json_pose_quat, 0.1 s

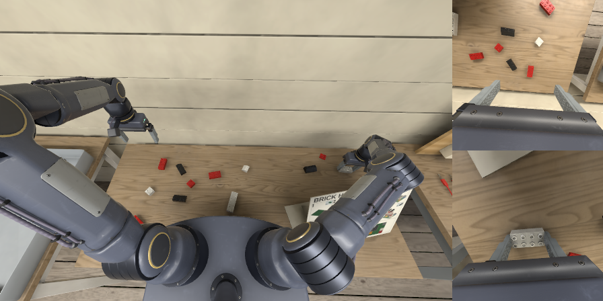R 480 -636 20, 0 1 -100, 12 99 1, 62. L 437 343 308, 0 0 -100, 0 100 0, 110. Base. Camera 44 0 835, 55 1 -83, 2 -100 0
{"right": {"position": [0.480, -0.636, 0.020], "rotation": [0.001, -0.059, -0.998, -0.004], "gripper": 0.062}, "left": {"position": [0.437, 0.343, 0.308], "rotation": [0.001, 0.000, -1.000, -0.001], "gripper": 0.110}, "base": [0.000, 0.000, 0.000]}

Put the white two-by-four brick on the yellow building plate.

{"right": {"position": [0.480, -0.636, 0.024], "rotation": [0.000, -0.059, -0.998, -0.003], "gripper": 0.053}, "left": {"rotation": [0.000, 0.000, -1.000, 0.000]}}
